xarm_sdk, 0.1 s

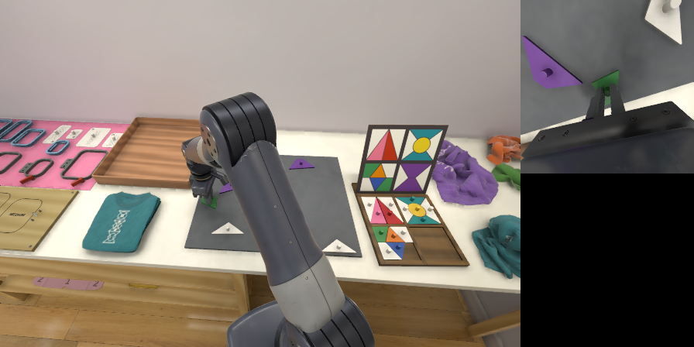R 552 161 28, 0 0 -100, -91 41 0, 13. Base. Camera 18 132 690, 66 -19 -73, -28 -96 0
arm.set_servo_cartesian([552.1, 161.1, 28.0, -179.9, -0.1, -113.9])
arm.set_gripper_position(102)
base.move(0.0, 0.0, 0.0)

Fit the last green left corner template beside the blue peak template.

arm.set_servo_cartesian([552.2, 161.1, 28.0, -179.9, 0.0, -113.9])
arm.set_gripper_position(0)
base.move(0.0, -0.1, 0.0)
